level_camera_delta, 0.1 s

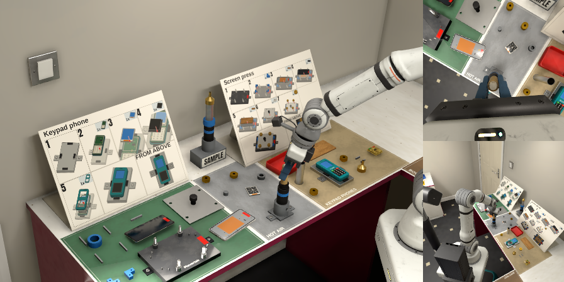R 241 1074 1509, -30 95 9, 28 0 96, 19. Base. Camera 1223, 2 54 84, 100 -3 0

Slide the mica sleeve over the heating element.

R500501500500500500514 B500500500
